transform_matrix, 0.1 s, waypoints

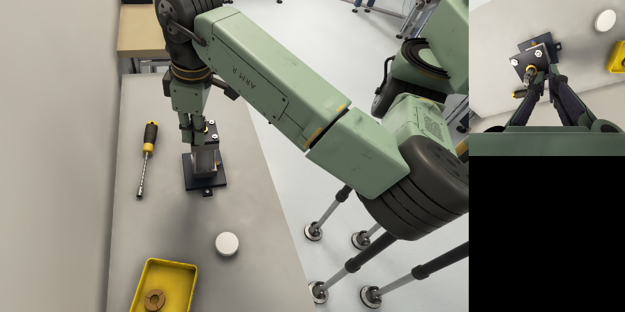R 665 131 163, 0 0 -100, 3 100 0, 7. Base. Camera 575 513 584, 1 -63 -78, -99 -11 8
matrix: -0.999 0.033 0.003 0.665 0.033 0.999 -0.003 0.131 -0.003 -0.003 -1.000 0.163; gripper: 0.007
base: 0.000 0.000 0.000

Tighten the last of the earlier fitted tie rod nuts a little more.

matrix: -0.935 0.354 0.002 0.664 0.354 0.935 -0.003 0.130 -0.003 -0.002 -1.000 0.163; gripper: 0.000
